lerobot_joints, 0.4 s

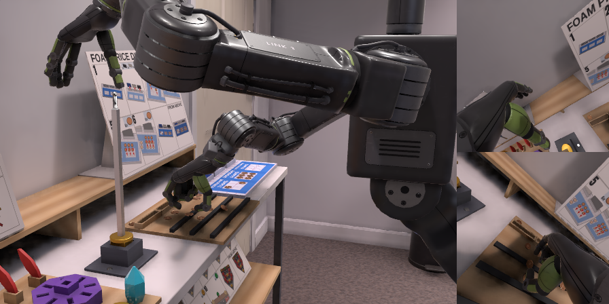R joints 54 15 -74 109 19 -99 78, 448 15 23, 2 0 -100, 100 -2 2, 18, tips 17 24 107, 17 70 108, 6 43 74, -10 40 66, -21 39 59. L joints 102 40 -71 91 71 -92 48, 563 192 324, 0 0 -100, -100 0 0, 96, tips 15 12 123, 21 -106 124, 4 -106 125, -13 -107 122, -28 -104 102. Torso joints 355. Base. Camera 45 958 395, 30 -93 -22, -95 -31 1
{"right_j1.pos": 53.6, "right_j2.pos": 14.9, "right_j3.pos": -74.1, "right_j4.pos": 109.0, "right_j5.pos": 18.9, "right_j6.pos": -99.3, "right_j7.pos": 77.6, "right_grip.pos": 19, "right_thumb_x.pos": 17.3, "right_thumb_y.pos": 23.7, "right_thumb_z.pos": 106.6, "right_index_x.pos": 17.1, "right_index_y.pos": 70.0, "right_index_z.pos": 107.6, "right_middle_x.pos": 6.4, "right_middle_y.pos": 43.2, "right_middle_z.pos": 73.9, "right_ring_x.pos": -10.2, "right_ring_y.pos": 40.0, "right_ring_z.pos": 65.8, "right_little_x.pos": -21.2, "right_little_y.pos": 39.4, "right_little_z.pos": 59.2, "left_j1.pos": 101.6, "left_j2.pos": 39.9, "left_j3.pos": -71.2, "left_j4.pos": 90.9, "left_j5.pos": 70.8, "left_j6.pos": -92.1, "left_j7.pos": 47.5, "left_grip.pos": 100, "left_thumb_x.pos": 15.0, "left_thumb_y.pos": 12.0, "left_thumb_z.pos": 123.1, "left_index_x.pos": 21.1, "left_index_y.pos": -105.6, "left_index_z.pos": 124.2, "left_middle_x.pos": 4.0, "left_middle_y.pos": -106.2, "left_middle_z.pos": 125.3, "left_ring_x.pos": -12.6, "left_ring_y.pos": -106.9, "left_ring_z.pos": 121.5, "left_little_x.pos": -28.2, "left_little_y.pos": -104.4, "left_little_z.pos": 102.2, "t1.pos": 354.6, "forward.pos": 0.0, "left.pos": 0.0, "turn_left.pos": 0.0}

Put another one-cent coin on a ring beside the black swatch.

{"right_j1.pos": 52.9, "right_j2.pos": 14.8, "right_j3.pos": -74.8, "right_j4.pos": 108.3, "right_j5.pos": 17.7, "right_j6.pos": -98.4, "right_j7.pos": 78.0, "right_grip.pos": 19, "right_thumb_x.pos": 17.0, "right_thumb_y.pos": 23.8, "right_thumb_z.pos": 107.0, "right_index_x.pos": 17.1, "right_index_y.pos": 70.7, "right_index_z.pos": 107.6, "right_middle_x.pos": 6.4, "right_middle_y.pos": 43.4, "right_middle_z.pos": 73.3, "right_ring_x.pos": -10.3, "right_ring_y.pos": 39.9, "right_ring_z.pos": 65.7, "right_little_x.pos": -21.7, "right_little_y.pos": 39.3, "right_little_z.pos": 59.3, "left_j1.pos": 101.6, "left_j2.pos": 40.0, "left_j3.pos": -71.2, "left_j4.pos": 90.9, "left_j5.pos": 70.8, "left_j6.pos": -92.1, "left_j7.pos": 47.5, "left_grip.pos": 100, "left_thumb_x.pos": 15.0, "left_thumb_y.pos": 11.9, "left_thumb_z.pos": 123.1, "left_index_x.pos": 21.1, "left_index_y.pos": -105.6, "left_index_z.pos": 124.2, "left_middle_x.pos": 4.0, "left_middle_y.pos": -106.2, "left_middle_z.pos": 125.3, "left_ring_x.pos": -12.6, "left_ring_y.pos": -106.9, "left_ring_z.pos": 121.5, "left_little_x.pos": -28.2, "left_little_y.pos": -104.3, "left_little_z.pos": 102.2, "t1.pos": 354.6, "forward.pos": -0.1, "left.pos": 0.1, "turn_left.pos": 0.0}
